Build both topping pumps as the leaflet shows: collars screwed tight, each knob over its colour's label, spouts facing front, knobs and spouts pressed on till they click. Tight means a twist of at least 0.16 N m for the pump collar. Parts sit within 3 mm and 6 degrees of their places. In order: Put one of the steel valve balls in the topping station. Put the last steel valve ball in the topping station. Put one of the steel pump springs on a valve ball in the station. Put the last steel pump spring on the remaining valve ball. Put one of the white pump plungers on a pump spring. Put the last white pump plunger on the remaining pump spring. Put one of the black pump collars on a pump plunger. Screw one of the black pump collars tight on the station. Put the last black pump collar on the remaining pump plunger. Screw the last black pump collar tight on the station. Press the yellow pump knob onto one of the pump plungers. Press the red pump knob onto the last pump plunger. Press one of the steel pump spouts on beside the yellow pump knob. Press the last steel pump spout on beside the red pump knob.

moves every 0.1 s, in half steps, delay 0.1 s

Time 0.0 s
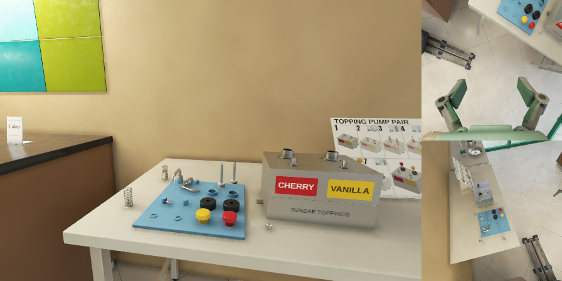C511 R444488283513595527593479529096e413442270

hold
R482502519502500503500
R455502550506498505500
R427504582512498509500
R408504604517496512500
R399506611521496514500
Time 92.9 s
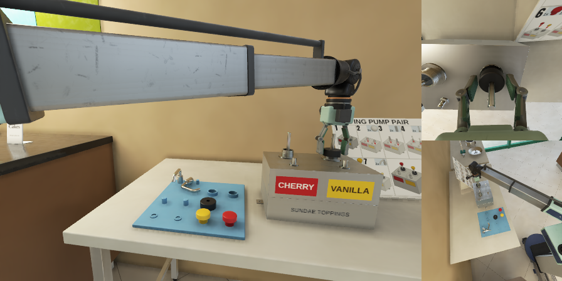C511 R594537396500600500600500499058e574483382

R500500500500346500500
R500500500500346500500
R500500500500346500500
R500500500500346500500
R500500500501350502500
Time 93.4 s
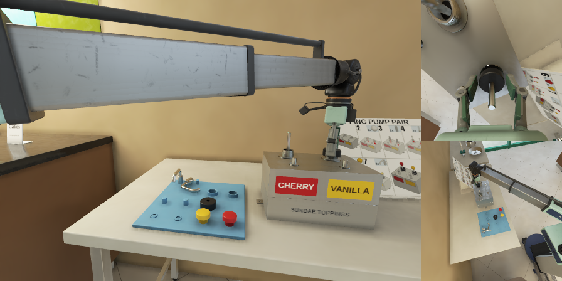C511 R594537396500600500552500585058e574483383

R500500500501384502500
R500500500500428500500
hold
R500500500500488500487
hold
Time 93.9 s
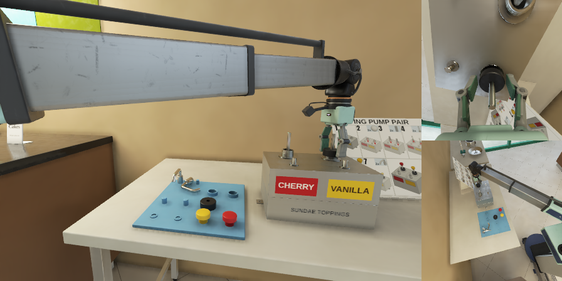C511 R594537396500600500484500599058e574483382

hold
hold
R500500500500502500500
R500500500500530500500
R500502500500566500495
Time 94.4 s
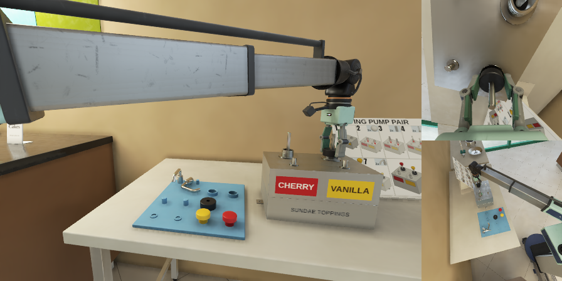C511 R594537396500600500483500598049e574483382

R500502500500596500500
R500502500500612500500
R500502500500618500500
R500502500500620500500
R500502500498622501500
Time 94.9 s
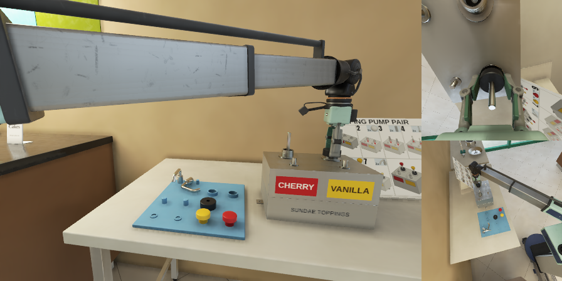C511 R594537396500600500539500592048e574483382

R500502500498620501500
R500502500498614501500
R500502500498604501500
R500502500498586501500
R500502500498566501500
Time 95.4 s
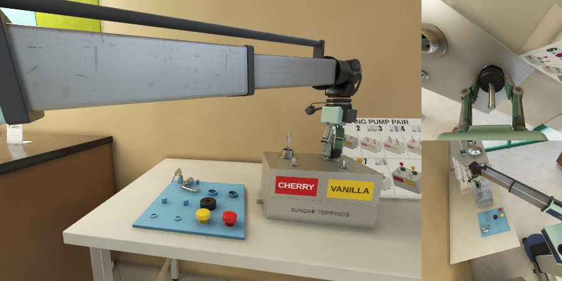C511 R594537396500600501592500538048e574483382

R500500500500542500500
R500500500500524500500
hold
hold
hold
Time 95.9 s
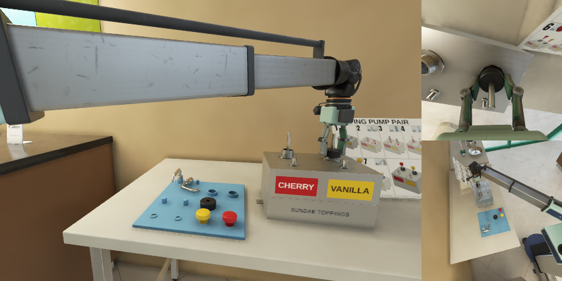C511 R594537396500600500599500510048e574483382

hold
R500500500500502500518
hold
hold
hold
hold
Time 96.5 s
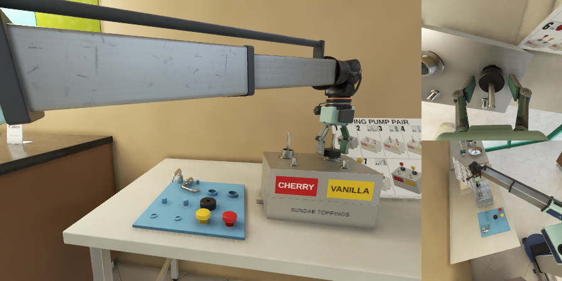C511 R594537396500600500600500509067e574483382

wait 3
R500458500500486500508
R499416498500468500500
R488378497500448500500
R472368496500434500500
R438386495500424500500
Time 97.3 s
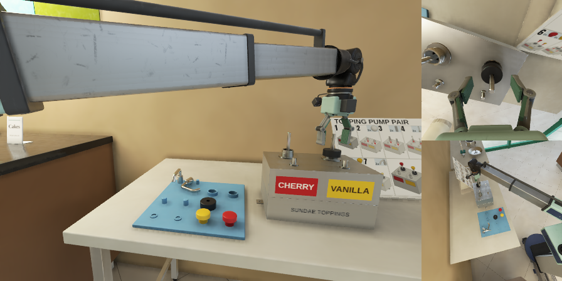C511 R594528396500600500598500522075e573474382

R404414491500420500500
R376456487500418500500
R362490485500418500500
R357514484500418500500
R354526484500418500500
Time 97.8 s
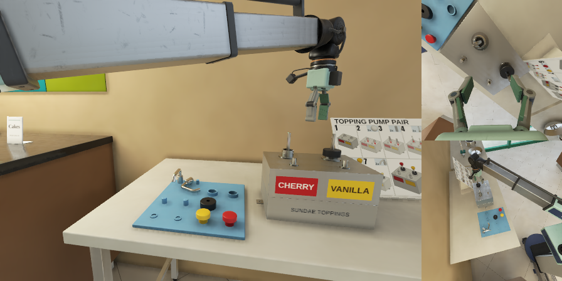C511 R576512394500600500573500568075e556460380

R354530484500418500500
R354532484498418501500
R352534485498418501500
R352534485500418503500
R352532485501418502500
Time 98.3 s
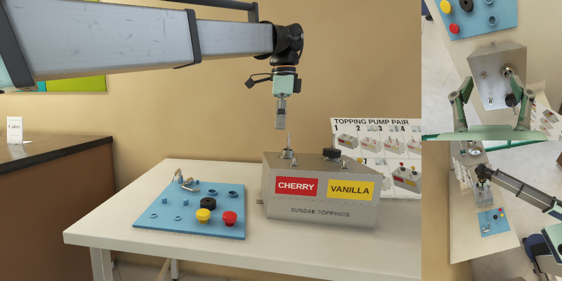C511 R548518391500600500526500596075e529466376

R354532484501418502500
R352536485500418500500
R357542484500418500500
R363556487500418500500
R376574487500418500500
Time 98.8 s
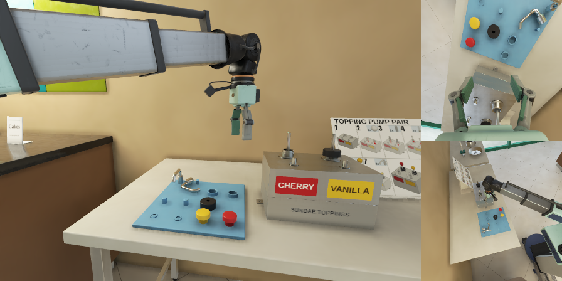C511 R519525388500600500471500596075e501472371

R401600490498418501500
R427620493498418501500
R455636494500418503500
R475640497501420502500
R489628499501434502500
